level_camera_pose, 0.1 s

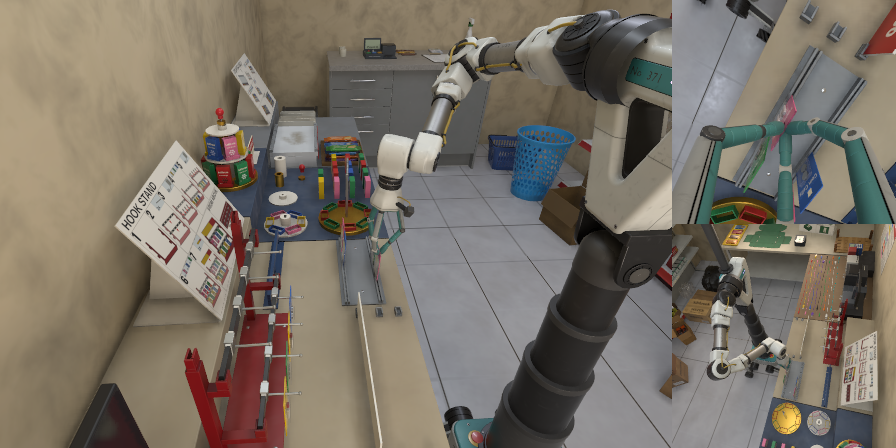R 120 659 868, -7 100 0, -100 -7 -5, 0, tips 0 -6 199, 5 5 199, -5 5 199. Base. Camera 760, 0 55 83, 100 0 0
R530665467493600500400493495000t500500500i500500500m500500500 B500500500

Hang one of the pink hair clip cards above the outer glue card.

R530664467493600500400493495000t500511496i490492496m511492495
